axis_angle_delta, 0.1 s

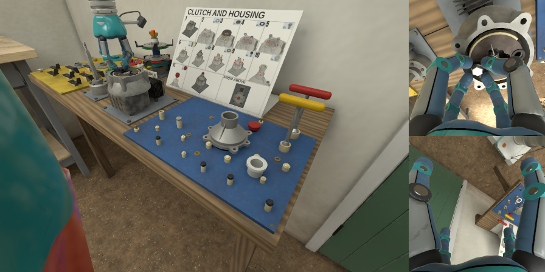R 383 -249 1301, 0 0 -100, 0 100 0, 126, tips 0 -73 123, 72 0 123, 0 72 123, -72 0 123. L 324 637 933, 0 1 -100, 55 -84 -1, 20, tips 0 17 123, 17 0 123, 0 -17 123, -17 0 123. Base. Head 47 37. Camera 135 64 1090, 54 58 -61, 73 -68 0

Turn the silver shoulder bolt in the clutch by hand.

right position: 0.0 0.0 0.0
left position: -0.1 0.0 0.1; rotation: -0.01 -0.01 1.00 29.3; gripper: 2.0; thumb: 0.0 -0.1 0.0; index: 0.0 0.0 0.0; middle: 0.0 0.0 0.0; ring: 0.1 0.0 0.0
base: 0.0 0.0 0.0
head: -0.1 0.0
